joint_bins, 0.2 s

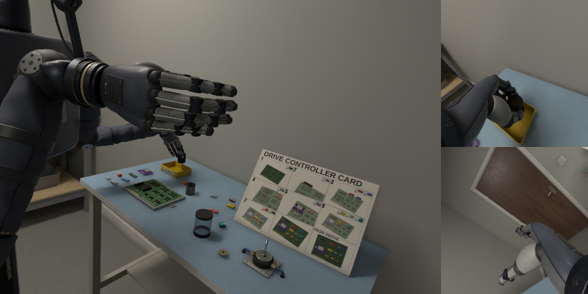R joints 39 22 -24 143 -6 -89 123, 522 -143 532, 80 60 2, 60 -80 -2, 96, tips 15 -12 123, 21 106 124, 4 106 125, -13 107 122, -28 104 102. L joints -30 25 57 102 11 -65 84, 211 734 103, 45 19 -87, 38 -92 0, 31, tips 15 -22 124, 21 -68 125, 4 -69 126, -12 -63 122, -28 -64 110. Torso joints 838. Camera 615 -510 567, -16 94 -29, 97 21 14

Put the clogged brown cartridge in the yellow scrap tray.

128 128 128 128 128 127 128 255 128 128 128 128 128 128 128 128 128 128 128 128 128 128 128 128 128 128 126 128 130 128 44 126 135 132 129 124 130 128 126 129 128 128 128 128 128 128 128
